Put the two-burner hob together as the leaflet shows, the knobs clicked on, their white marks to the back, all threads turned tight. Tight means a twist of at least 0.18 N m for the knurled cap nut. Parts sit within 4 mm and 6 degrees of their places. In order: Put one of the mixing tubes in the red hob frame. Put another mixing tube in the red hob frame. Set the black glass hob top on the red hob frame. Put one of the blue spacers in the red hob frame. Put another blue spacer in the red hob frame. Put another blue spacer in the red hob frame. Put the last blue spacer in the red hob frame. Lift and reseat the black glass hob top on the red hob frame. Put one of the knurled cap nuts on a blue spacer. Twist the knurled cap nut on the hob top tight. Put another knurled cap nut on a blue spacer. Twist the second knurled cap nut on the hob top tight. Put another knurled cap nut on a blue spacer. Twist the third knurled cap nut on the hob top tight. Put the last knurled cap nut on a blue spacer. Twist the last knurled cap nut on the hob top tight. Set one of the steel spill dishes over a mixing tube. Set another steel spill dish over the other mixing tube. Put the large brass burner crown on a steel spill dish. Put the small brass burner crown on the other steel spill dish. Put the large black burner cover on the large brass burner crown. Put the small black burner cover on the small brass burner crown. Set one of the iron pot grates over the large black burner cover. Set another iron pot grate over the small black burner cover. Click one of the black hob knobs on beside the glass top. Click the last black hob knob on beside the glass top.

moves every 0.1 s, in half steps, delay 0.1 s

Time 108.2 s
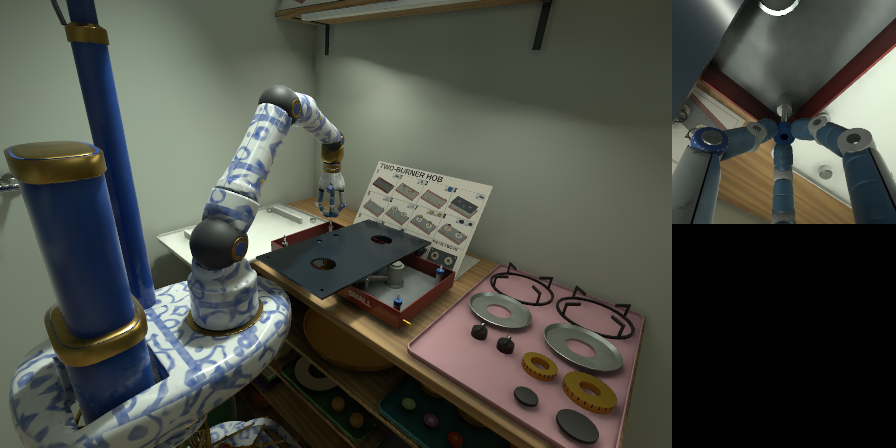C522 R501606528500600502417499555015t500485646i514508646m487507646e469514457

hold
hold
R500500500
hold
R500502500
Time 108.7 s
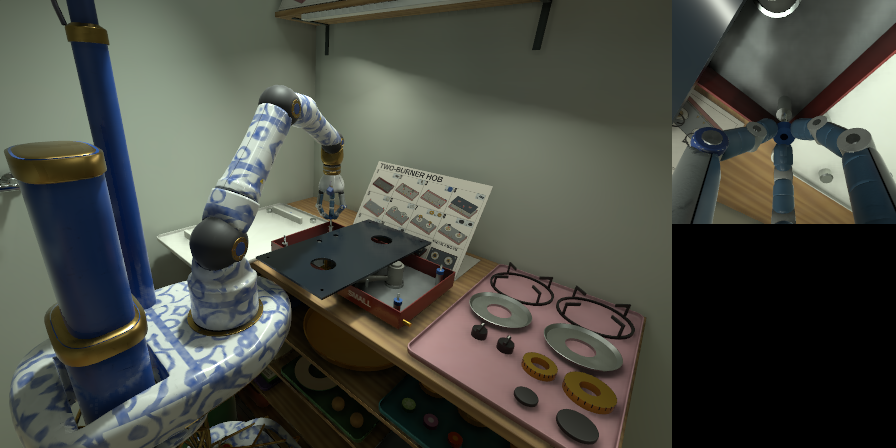C522 R501607527500600502417499555015t500484646i513508646m487507646e469514457

R500506500
R500508500
R500508500
R500508500
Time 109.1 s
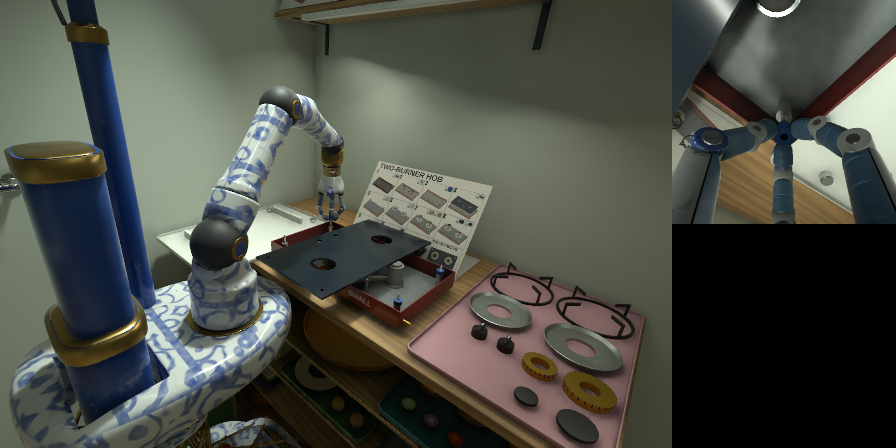C522 R501609527500600502417499555015t500484646i513508646m487507646e469514457

R500508500
R500510500e495504506
R500510500
R500510500
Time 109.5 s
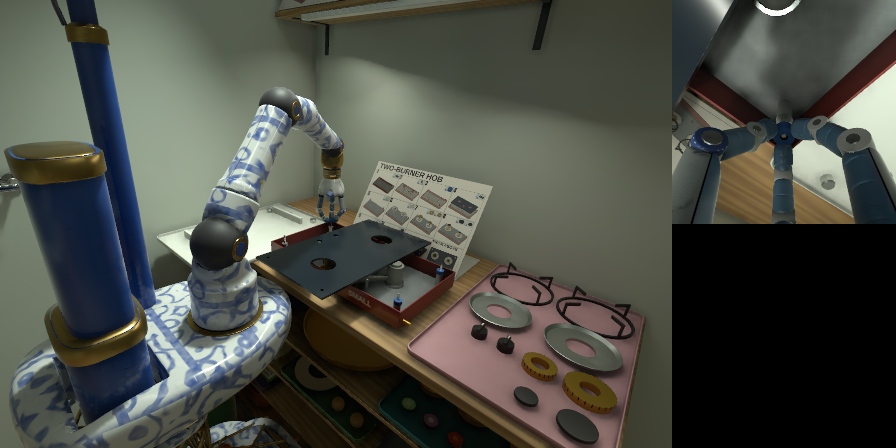C522 R501611528500600502417499555015t500484646i513508646m487507646e469515458

R501510498
R500510500
R500510500
R500510500i494495497m507497497
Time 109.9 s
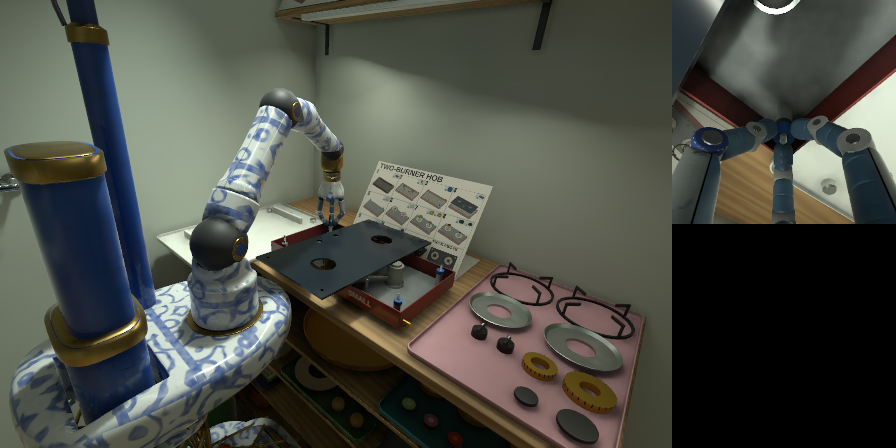C522 R501614527500600502417499555015t500484646i514508646m487507646e469516459

R500510500
hold
hold
Ri492496496
